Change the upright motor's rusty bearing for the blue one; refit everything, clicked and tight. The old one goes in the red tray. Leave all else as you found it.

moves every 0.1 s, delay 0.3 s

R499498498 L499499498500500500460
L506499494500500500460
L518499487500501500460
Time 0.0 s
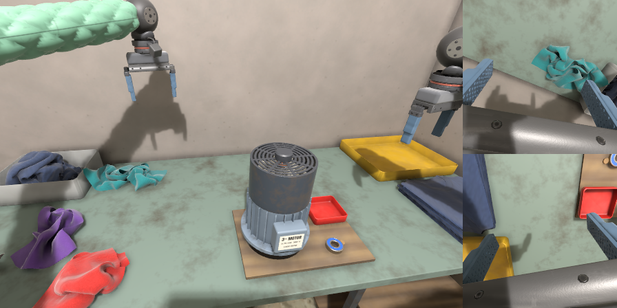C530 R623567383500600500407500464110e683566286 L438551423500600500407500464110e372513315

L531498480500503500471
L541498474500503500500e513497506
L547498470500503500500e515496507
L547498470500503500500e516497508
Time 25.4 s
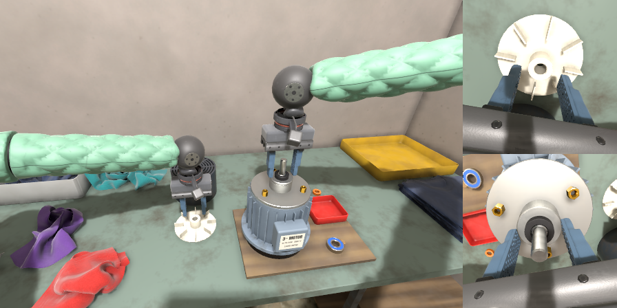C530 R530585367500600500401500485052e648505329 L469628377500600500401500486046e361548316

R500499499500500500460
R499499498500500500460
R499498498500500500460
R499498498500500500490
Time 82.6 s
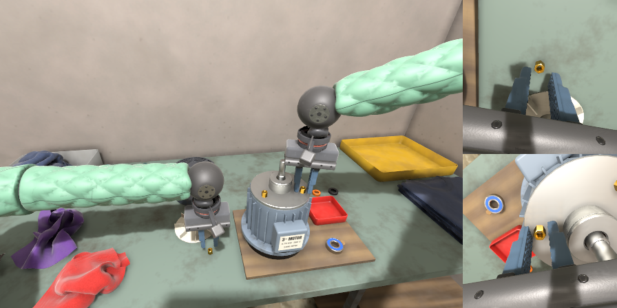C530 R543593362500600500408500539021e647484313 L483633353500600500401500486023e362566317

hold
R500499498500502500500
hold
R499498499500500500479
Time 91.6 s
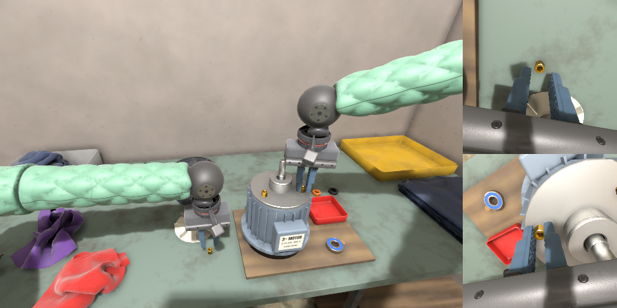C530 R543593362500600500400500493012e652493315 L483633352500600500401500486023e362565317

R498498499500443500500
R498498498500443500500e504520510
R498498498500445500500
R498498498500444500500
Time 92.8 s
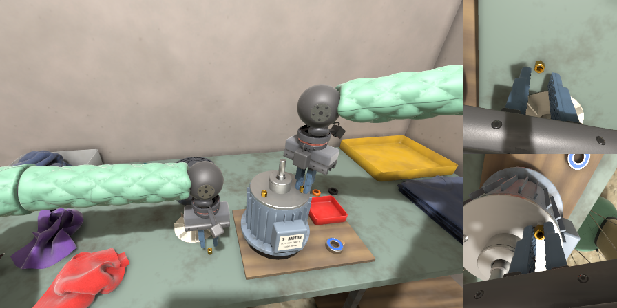C530 R543593362500600500577500436012e659513319 L482633352500600500401500486023e362565317

R499498497500444500500
R499498497499444500500e499508506
R499498497499444500500
R499498497500443500500
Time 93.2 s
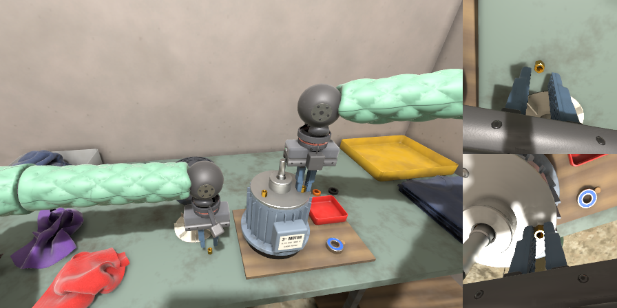C530 R543592362500600500598500522012e661517320 L483633352500600500401500486023e362565317

R499498497500449500510
R499498498500468500509
R499498498500488500500
hold
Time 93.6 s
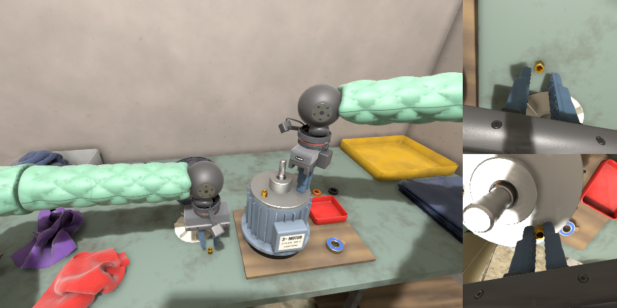C530 R543592362500600500552500585012e662521321 L483633352500600500401500486023e362565317

hold
R500498498500500500500
hold
hold
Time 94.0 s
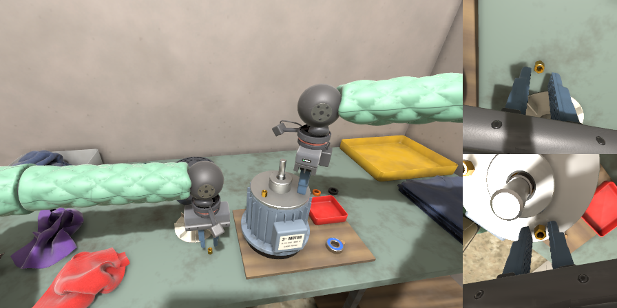C530 R543592362500600500542500591021e662521321 L483633352500600500401500486023e362565317

hold
hold
R499498498500523500500e495499505
R499498498500546500500
R499499499500555500500
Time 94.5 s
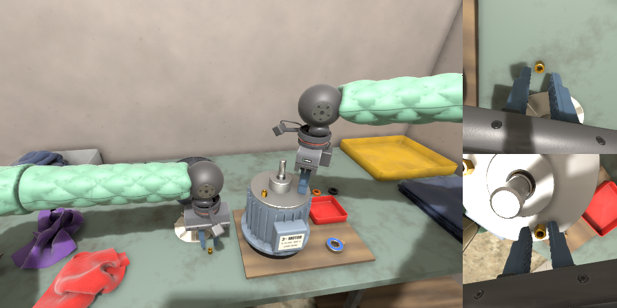C530 R543592362500600500542500591021e662521321 L483633353500600500401500486023e362565317

R500498499500556500500
R499498498500556500500e496492502
R499498498500555500500
R500498499500556500500
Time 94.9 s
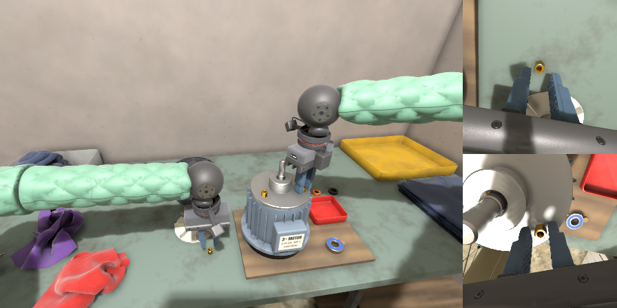C530 R543592362500600500592500538021e661519321 L483633352500600500401500486023e362565317

R500498499500556500500e495489501
R499498498500556500500
R499499498500555500500e494489502
R500498499500557499500
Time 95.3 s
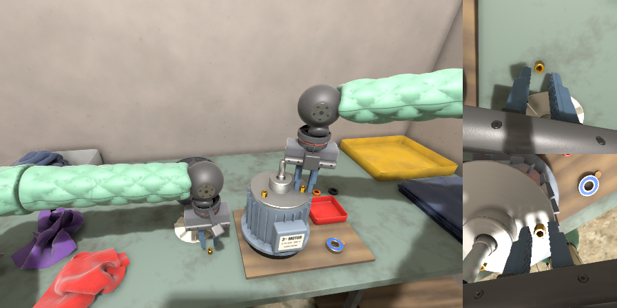C530 R543592362500600500591500458021e660515320 L483633353500600500401500486023e362565317

R500498499500556500500e493488502
R499498499500556500500
R500499498500556500500
R500498498500555500500e491486501
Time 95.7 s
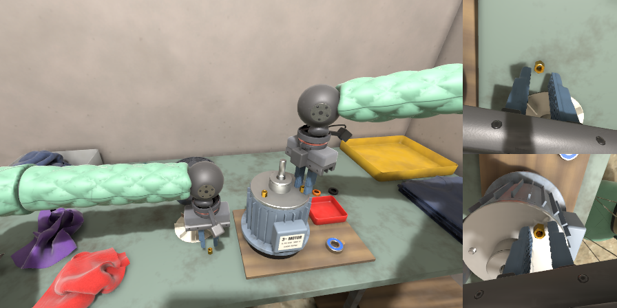C530 R543592362500600500541500409021e659512319 L483633353500600500401500486023e362565317

R499498498500555500500
R499498499500556500500
R499498499500555500500
R500498498500556500500e490483500
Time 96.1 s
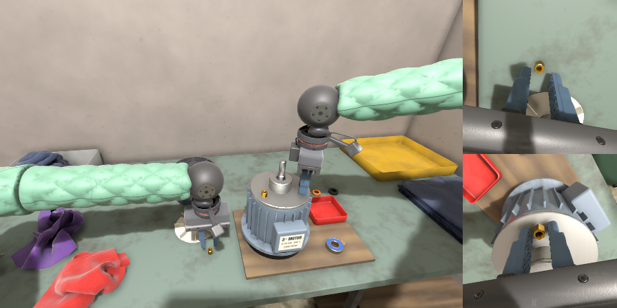C530 R543592362500600500451500413021e657504318 L483633353500600500401500486023e362566317

R500498498500556500500
R500499498500555500500
R499498499501555500500
R499498499500555500500
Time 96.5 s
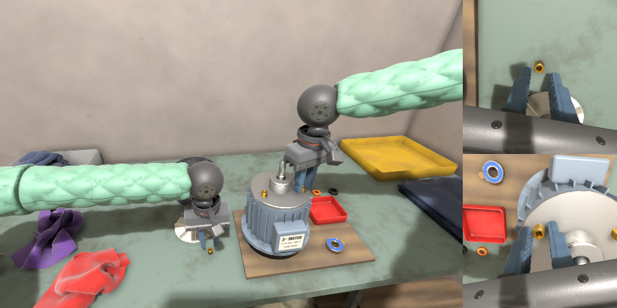C530 R543593362500600500403500476021e654496316 L483633353500600500401500486023e362566317

R499498498500555500500
R500498498500549500500
R500498498500540500500
R500498499500525500500
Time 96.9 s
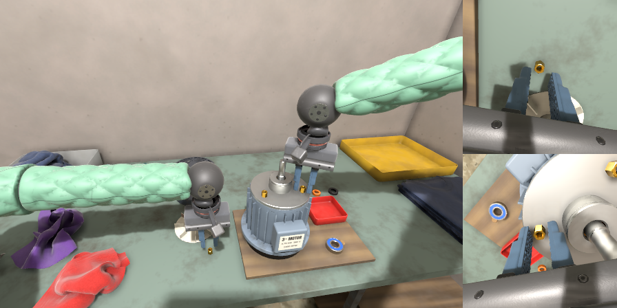C530 R543593362500600500416500554021e647485313 L483633353500600500401500486023e362566317

hold
hold
R500499499501499500479
hold
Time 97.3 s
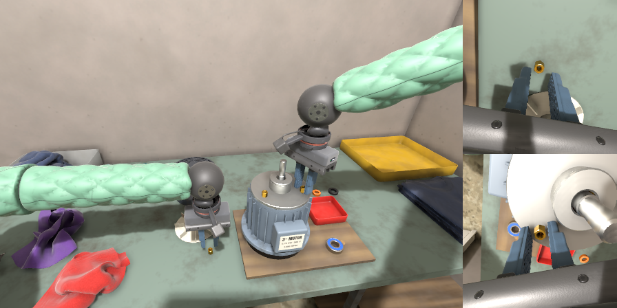C530 R544592362500600500443500582021e644479311 L483633353500600500401500486023e363566318

R499498498500500500500
R499498498
hold
hold
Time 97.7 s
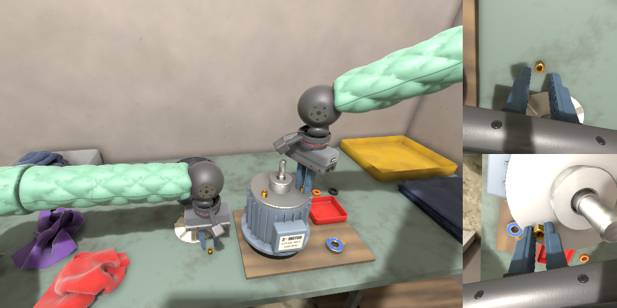C530 R543593362500600500443500582012e644479311 L483633353500600500401500486023e363566317

R499498498500477500500
R499498498500454500500
R499498498500444500500
R499498498500444500500
R499498498500443500500
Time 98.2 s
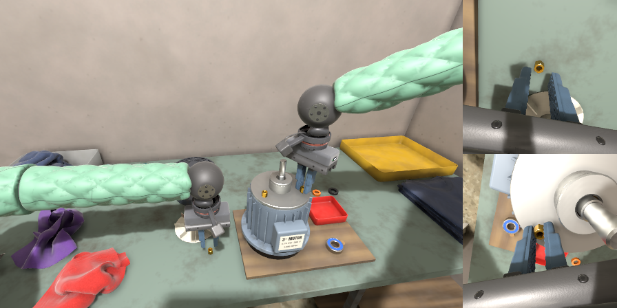C530 R544593362500600500426500567012e645481311 L483633353500600500401500486023e363565317

R499498498500443500500
R499498498500445500500
R499498498500445500500
R499498498500444500500e505522510
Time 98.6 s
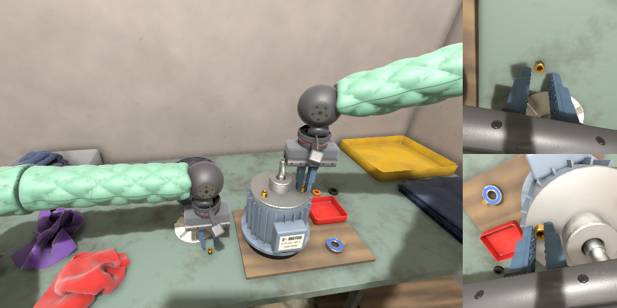C530 R543592362500600500402500481012e653495315 L483633352500600500401500486023e362565317

R499498498500444500500
R499498498500444500500
R499498498500444500500
R499498498500444500500e500515509
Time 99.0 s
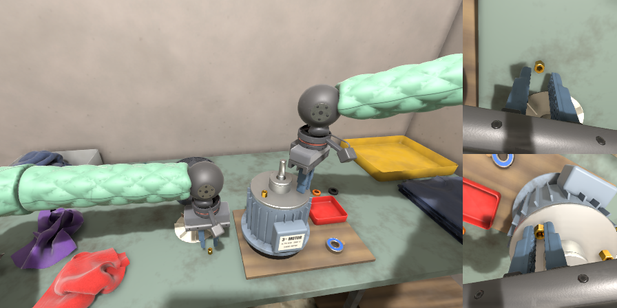C530 R543592362500600500447500415012e657504317 L483633352500600500401500486023e362565317

R499498498500444500500
R499498498500445500500
R499498498500444500500
R499498498500444500500e500510507
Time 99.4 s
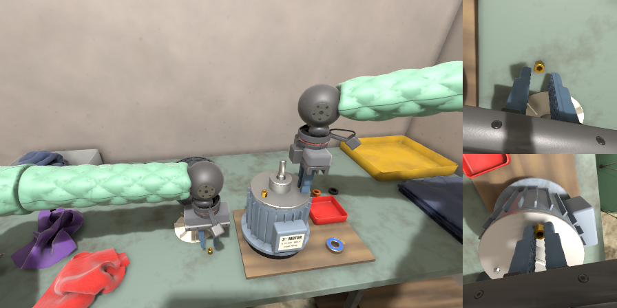C530 R543592362500600500526500403012e659511319 L483633352500600500401500486023e362565317

R499498498500443500500
R499498498500444500500
R499498498500445500500e499509506
R499498498500445500500
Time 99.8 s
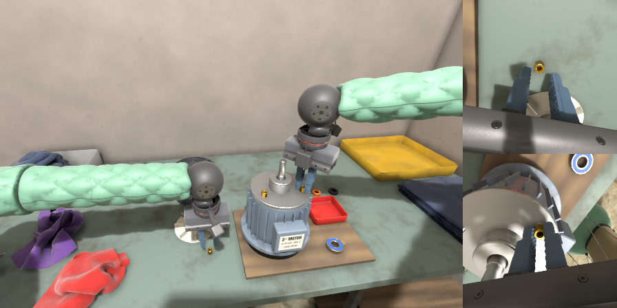C530 R543593362500600500589500454012e660515320 L483633352500600500401500486023e362566317

R499498498500445500500
R499498498500445500500
R499498498500445500500e500507505
R499498498500452500500
